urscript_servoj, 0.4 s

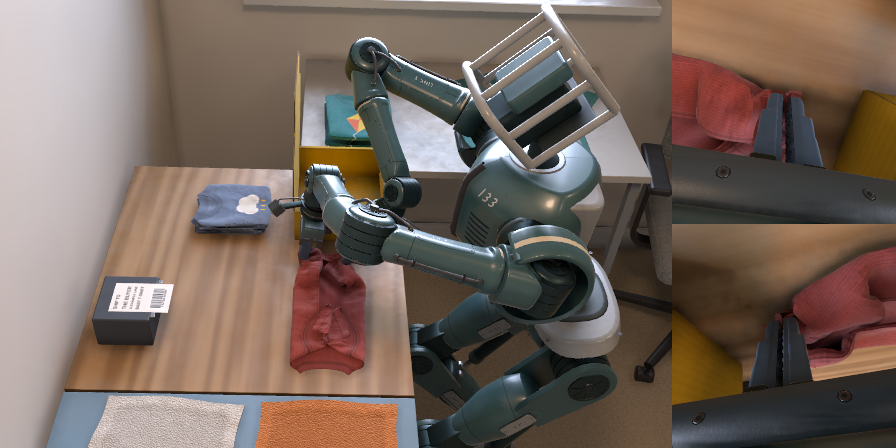R joints 111 22 -122 137 -121 73 -57, 359 -81 35, 49 -1 -87, 2 100 -1, 2. L joints 106 -2 -113 84 -81 65 83, 455 -87 43, 18 -5 -98, -2 -100 5, 5. Torso joints 258. Base. Camera 432 1168 1220, -3 -75 -66, -100 1 3
servoj([1.9405, 0.3765, -2.1300, 2.3841, -2.1177, 1.2819, -1.0019]) # right
rq_move(250) # right
servoj([1.8447, -0.0392, -1.9753, 1.4741, -1.4211, 1.1261, 1.4552]) # left
rq_move(243) # left
set_torso([0.258])
set_base([0.000, 0.000, 0.0000])

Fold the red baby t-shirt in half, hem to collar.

servoj([1.9546, 0.4019, -2.0992, 2.3966, -2.0140, 1.2579, -1.0508]) # right
rq_move(255) # right
rq_move(240) # left
